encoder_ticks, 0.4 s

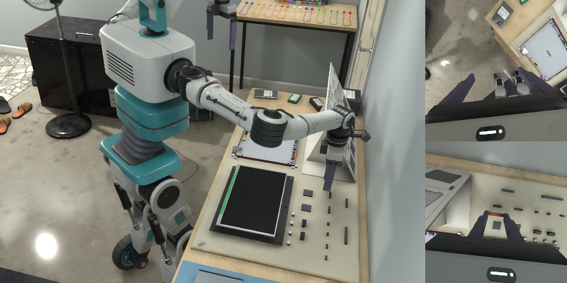R joints 95 93 -107 90 -90 78 -127, 349 -585 70, 0 0 -100, -82 -58 0, 45. L joints 117 27 -96 85 -67 98 -121, 475 119 313, 0 0 -100, 0 -100 0, 128. Torso joints 391. Base. Camera -660 -1162 1003, 53 62 -58, 77 -64 1
3127,3101,833,3073,1019,2934,597,45,3375,2353,954,3019,1289,3162,671,128,391,0,0,2048

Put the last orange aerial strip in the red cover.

3161,3192,832,3326,969,2983,764,41,3376,2352,955,3016,1289,3164,670,128,390,0,0,2048
